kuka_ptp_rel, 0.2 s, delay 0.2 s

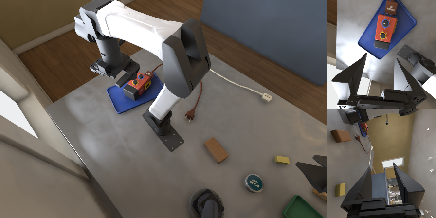R joints 13 -3 158 -67 14 93, 249 -74 178, 1 100 1, 1 -1 100, 60. L joints -108 -20 113 84 89 92, 47 498 157, 0 6 -100, 33 -94 -6, 75. Camera -119 55 631, 32 42 -85, 80 -60 0

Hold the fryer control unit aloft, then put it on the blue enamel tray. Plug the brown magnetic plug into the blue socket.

END
